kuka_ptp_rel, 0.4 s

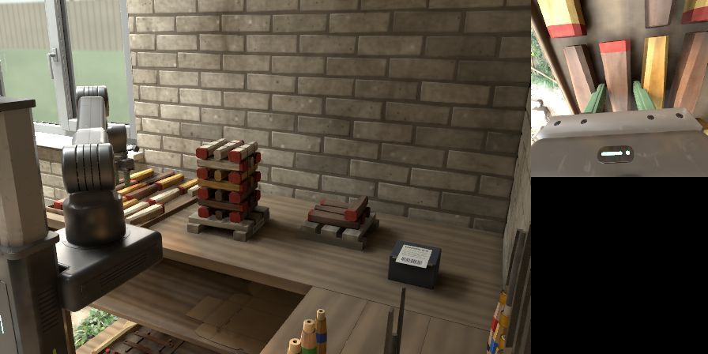R joints -46 82 28 0 70 45, 624 489 34, 0 0 -100, 2 -100 0, 47. Torso joints 517. Base. Camera -689 -893 625, 84 45 -29, 48 -88 1

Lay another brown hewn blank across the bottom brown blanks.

PTP_REL {A1 0.01, A2 0.60, A3 -0.30, A4 0.00, A5 -0.30, A6 -0.01}
